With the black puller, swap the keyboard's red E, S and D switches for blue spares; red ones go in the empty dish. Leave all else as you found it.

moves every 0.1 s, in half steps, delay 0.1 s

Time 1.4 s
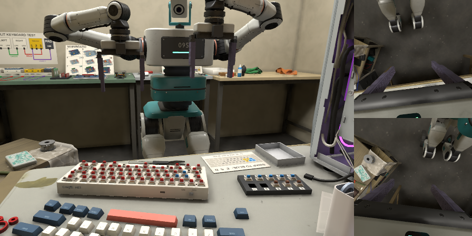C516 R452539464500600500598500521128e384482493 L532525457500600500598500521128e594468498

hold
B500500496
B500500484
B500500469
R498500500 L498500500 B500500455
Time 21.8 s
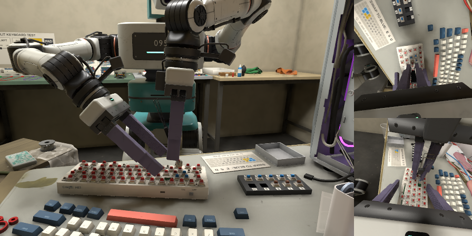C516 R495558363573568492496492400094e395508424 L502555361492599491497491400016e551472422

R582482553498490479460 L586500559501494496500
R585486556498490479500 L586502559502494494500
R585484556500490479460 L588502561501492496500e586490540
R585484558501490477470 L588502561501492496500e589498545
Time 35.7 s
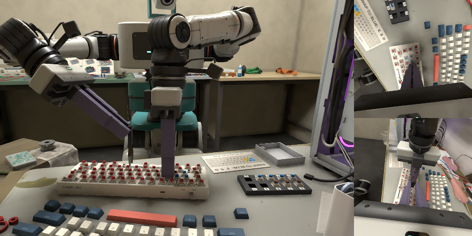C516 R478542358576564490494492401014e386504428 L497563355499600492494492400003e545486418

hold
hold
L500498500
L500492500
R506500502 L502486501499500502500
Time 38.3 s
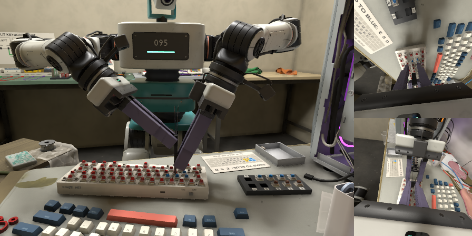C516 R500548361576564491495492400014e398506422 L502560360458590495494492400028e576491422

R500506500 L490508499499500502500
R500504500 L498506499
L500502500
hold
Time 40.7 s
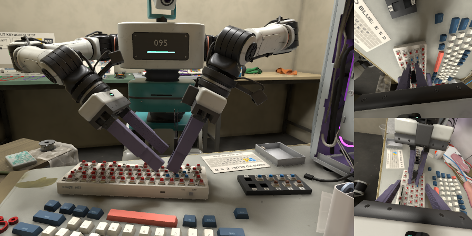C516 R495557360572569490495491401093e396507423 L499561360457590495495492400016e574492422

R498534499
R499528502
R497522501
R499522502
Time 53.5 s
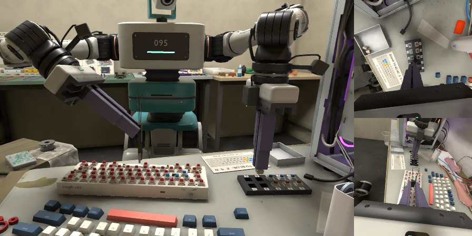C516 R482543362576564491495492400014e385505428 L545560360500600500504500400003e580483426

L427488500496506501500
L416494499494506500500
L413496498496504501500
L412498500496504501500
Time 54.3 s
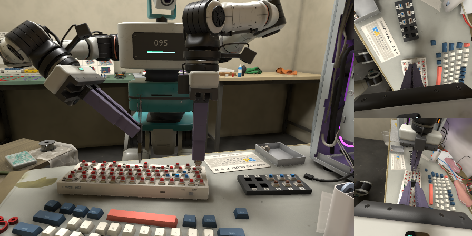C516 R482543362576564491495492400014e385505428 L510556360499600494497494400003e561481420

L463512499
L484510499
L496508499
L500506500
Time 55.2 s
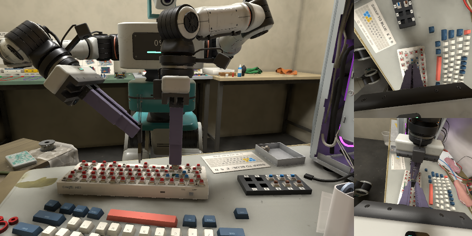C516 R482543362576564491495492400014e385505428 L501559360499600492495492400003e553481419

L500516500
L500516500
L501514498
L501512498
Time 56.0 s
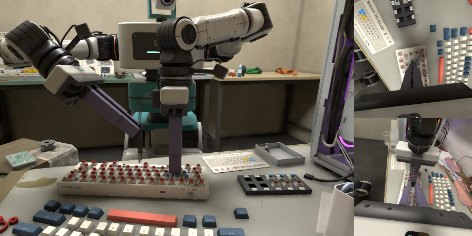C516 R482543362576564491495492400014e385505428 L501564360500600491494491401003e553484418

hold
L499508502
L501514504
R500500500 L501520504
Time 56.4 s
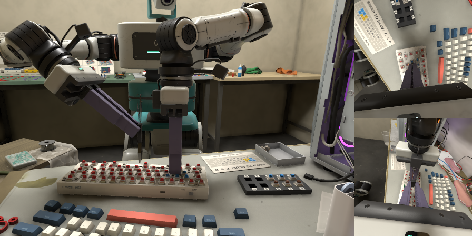C516 R482543362576564491495492400014e385505428 L501564360500600491494491401003e553484418

L500524506
L500524506
L500522506
L500516506
L501510504
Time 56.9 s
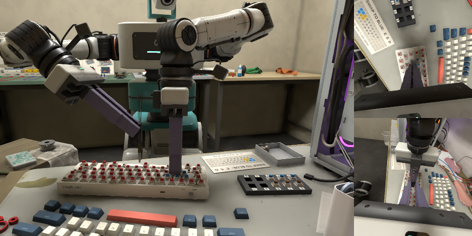C516 R482542362576564491495492400014e385505428 L501564359500599490494490401003e554484418

L499504502
L499496502
hold
hold
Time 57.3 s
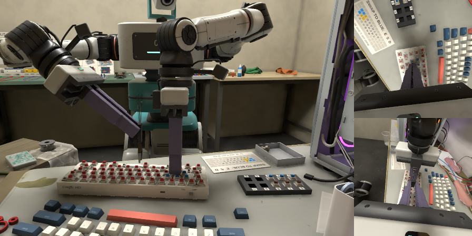C516 R482543362576564491495492400014e385505428 L501564359500600491494491401003e553484418

L500498500
hold
L500498500500500500510
L500498500500500500506
hold
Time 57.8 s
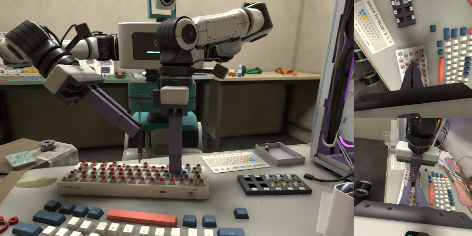C516 R482542362576564491495492400014e385505428 L501564360500600491494491401003e553484418

hold
hold
hold
hold
L500496500
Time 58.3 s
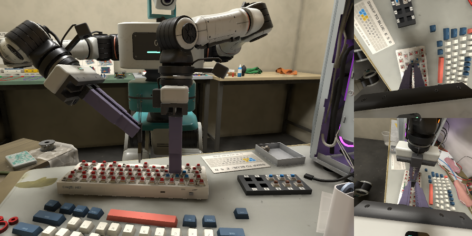C516 R482542362576564491495492400014e385505428 L501563360500600492494492401007e553484418

L499490502
R508502500 L501482503500500506500
R519502500 L502480501502502513521
R536502499 L504484499501502523500
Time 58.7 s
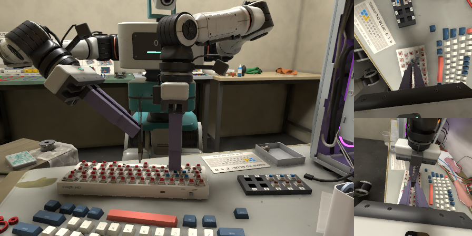C516 R482543362576564491495492400014e386505428 L501561360498600492494492401007e554483419

R547504498 L502490501502502532500
R547506496500502500500 L504492501503502537500
R541508496 L502492501501502536500
R528512498 L503494499501502532500
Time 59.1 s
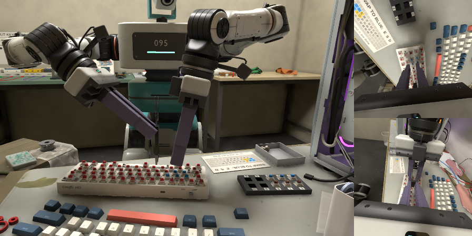C516 R491544362576564491495492400014e391505425 L502558360476597494495492400029e567485421

R513514500 L503500499502502526500
R503512499 L500504500502502515500
R500508500 L500506500500502506500
hold
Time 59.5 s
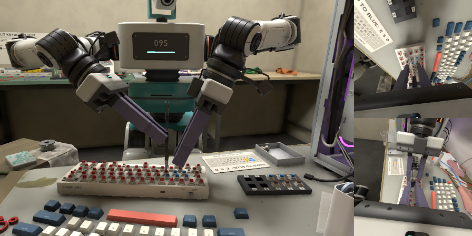C516 R495546361576564490494492400014e394506424 L502558360458591495495492400028e576491423

hold
hold
R498502499 L494502500
R499504497 L485504500
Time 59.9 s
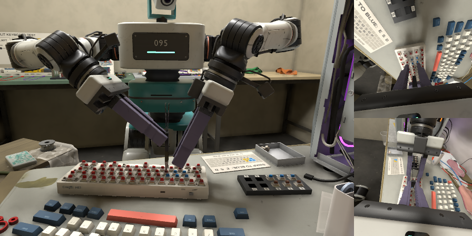C516 R495547361576564490494492400014e394506424 L502558360457590495494492401028e577491423

R499506497 L477508501
R500508500 L472508502502498501500
R500510500 L472510502
R500510500 L479510500
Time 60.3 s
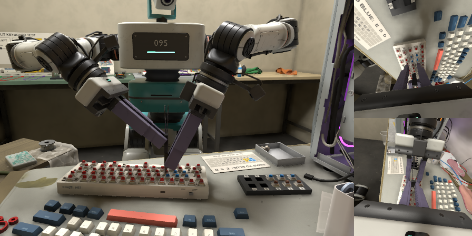C516 R495548361576564490494492401014e394507424 L497560360457590495495492400028e574492421

R500508500 L490508499
L498506499
R501502498
hold
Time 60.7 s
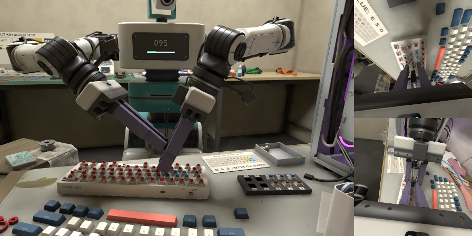C516 R495550361576564490494492400014e394508424 L495561360457590495495493400028e571493421

hold
L500500500500500500472
hold
hold
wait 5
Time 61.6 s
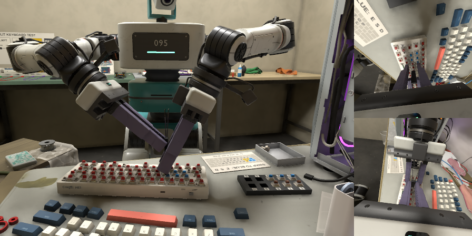C516 R495550361576564490494492400014e394508424 L495562360457590495495492400025e572493421

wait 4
R500502500500500500510
R500502500500500500508
hold
L500500500500500500500
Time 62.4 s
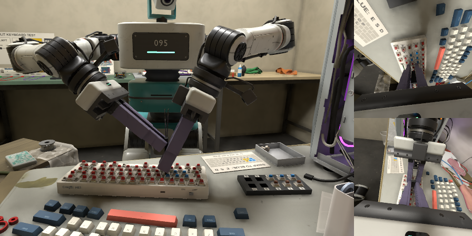C516 R495550361576564490494492400014e394508424 L495562360457590495495492400016e571493421

hold
R500498500
R496500501500498500540
R489502501500500500540
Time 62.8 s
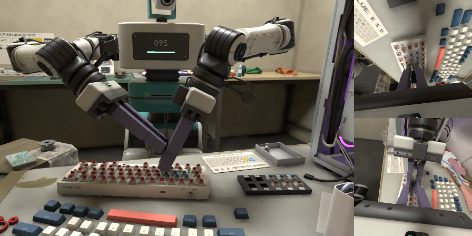C516 R495550361576564490494492400022e394508424 L495562360457590495495492400016e572493421

R482508498499500502540
R475516499501500504540
R477528499500500506540
R488542498501500511532e505496497
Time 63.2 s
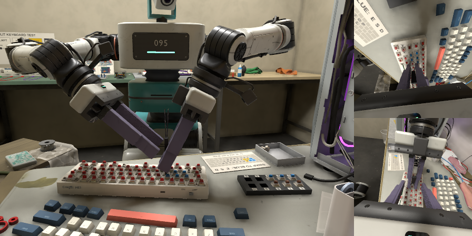C516 R491552361575565491495492400062e392508425 L495562360457590495495492400016e572493421

R495544496500500513500
R499536496500500508500
R497534497
R497530501499500502500
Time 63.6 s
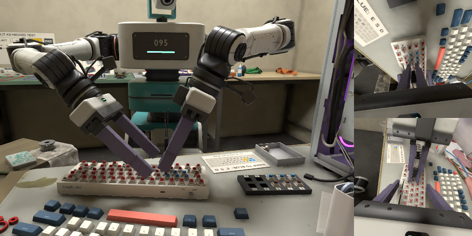C516 R490561360570570491495492400094e394509424 L495562360457590495495492400016e572492421

R499522504
R501522504
R501524504 L498498499
L499492497
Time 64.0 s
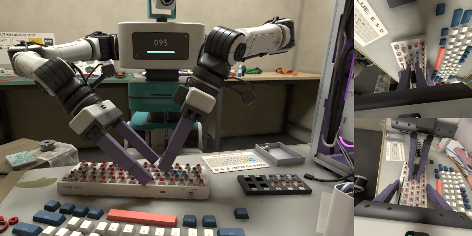C516 R489563360571570491495492400093e394510424 L495562360457590495495492400016e571492421

R501524504 L497490497500500494500
L494488498499498483500
L490488497498498474500
L490488497498498474500
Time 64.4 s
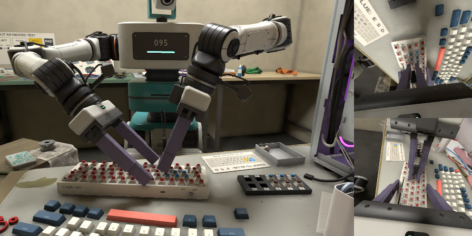C516 R489563360571570491495492400093e394510424 L494562360464593495495493400016e567490420

L489488496497498476500
L489488496498498480500
L490490497497498484500
L498506499498498487500
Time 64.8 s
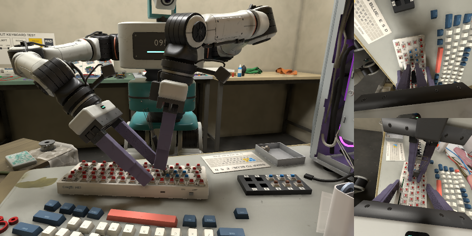C516 R489563360571570491495492400093e394510424 L492560360483598494495493400016e555485418

L500506500499500489500
hold
L501502498
hold
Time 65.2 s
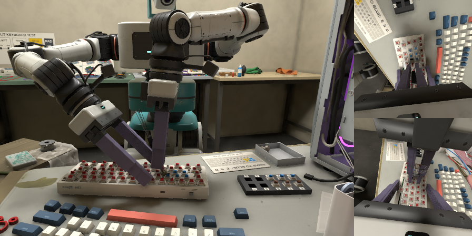C516 R489563360571570491495492400093e394511424 L492560360491599492495492400016e550484418

hold
hold
hold
L501504498
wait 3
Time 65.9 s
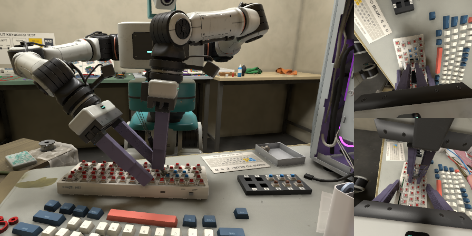C516 R489563360571570491495492400093e394511424 L492561360491599492495492400016e550484418

R501518503 L501494498
R501510503 L502486501
R505494504 L513480506500498500500
R514478509500498500500 L530476518
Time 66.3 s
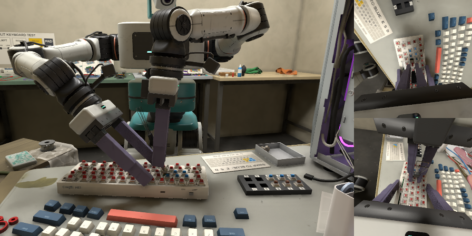C516 R489563360570571491495492400093e394510424 L493559360491599492495492400016e551483418

R534464519498496493500 L554480529501496498500
R554468534499494489460 L573490540501494498500
R573478542500494485460 L586498548501494498500
R584482547499492483460 L589502549501494496500
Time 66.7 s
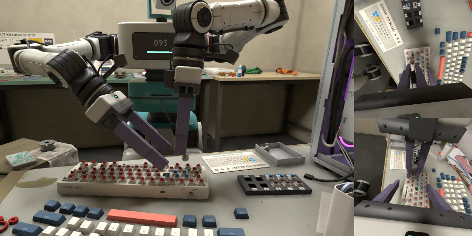C516 R498557366574567493498492400094e395509424 L506555367492599491499491400016e564478421

R587486550500492481460 L589502549501494496500e582480540
R588486553500492481460 L591500550501492496500
R586486552500492481472 L591500550501492496500
R586486552500492481500 L591500550501494496500
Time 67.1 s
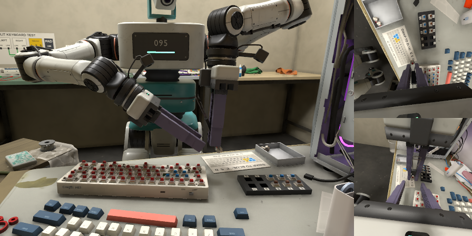C516 R518553377583556498503492400054e400514422 L526555378495599489504490401016e584474431

R587488550500492479500e537528495 L592502548501494496500
R587486550498490479500 L590502547501494496500
R586486552500490481500 L589500549501494496500
R586486552500492481500 L589500549501492496500
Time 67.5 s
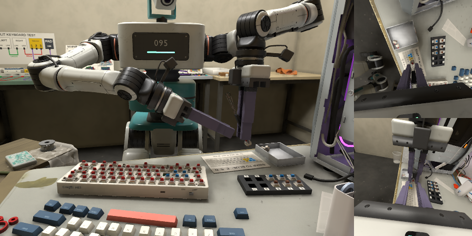C516 R538550389591542504509490401025e409520421 L546555389497599489508489401016e601475444

R584486552500492481500 L590500547501492496500
R581488549499492483500 L586502546501494496500e552522575
R565496539498494485500 L572508539501496496500e540522565
R547504530499496489500 L554512529499496497500e527524548
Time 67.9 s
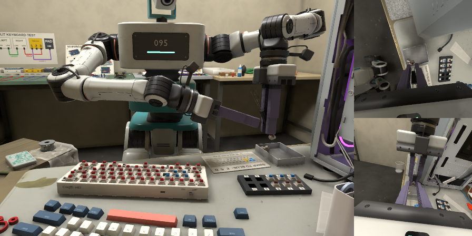C516 R556548400595530510514489402025e421527421 L566556400500599489513489402016e615480461

R525508514 L531514516
R510510507501500498500 L513510506501498498500
R502508501501500498500
L500502500
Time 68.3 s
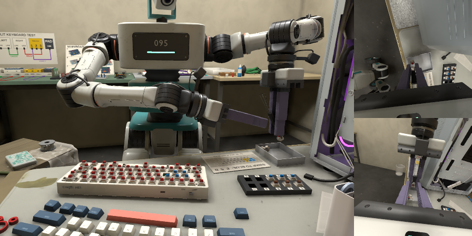C516 R561550403596526511515488402025e427532423 L571558403501599489515488402016e619484468

hold
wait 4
L500498500
hold
hold
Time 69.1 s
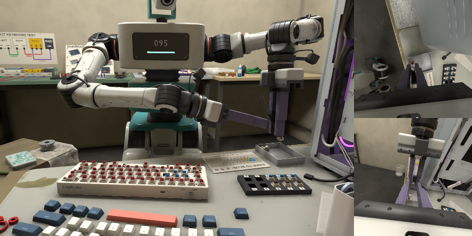C516 R561549403596526511515488402025e427532423 L571558403501599489515488402016e619484468

hold
R502504501 L500504500
R506506500 L500508500
R512510502501500498500 L499514502
R516512503501500496500 L501520503
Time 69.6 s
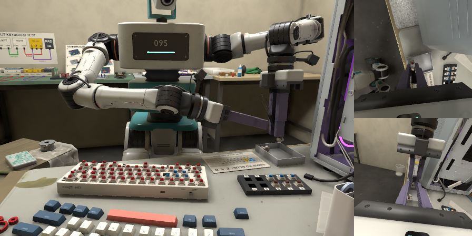C516 R562550403596526511515488402025e427533424 L571559403501599489515489402016e619484468

R516516501 L502524501e503516499
R516516501503500499500 L500522500e501516496
R513510500 L502516501e501512498
R508506500501500498500 L500510500
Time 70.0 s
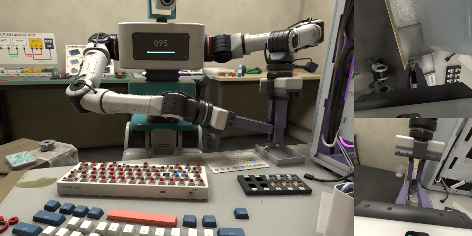C516 R566554403596524512515489402025e431536426 L572564403501599489515489402016e619486467

hold
hold
hold
R500500500500502500474
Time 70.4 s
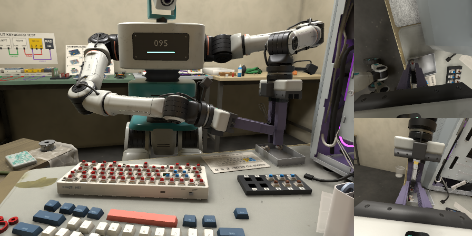C516 R566554403597523512515489402025e433537426 L572565403501599489515488402016e619487467

hold
hold
hold
hold
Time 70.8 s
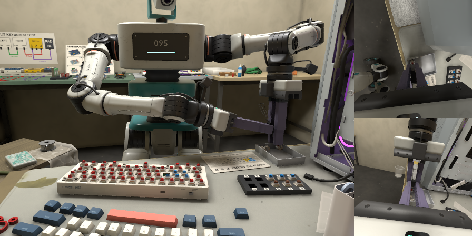C516 R566554403597523511514489402014e432537426 L572565403501599488515488402016e619487467

hold
hold
hold
L500500500500500500512
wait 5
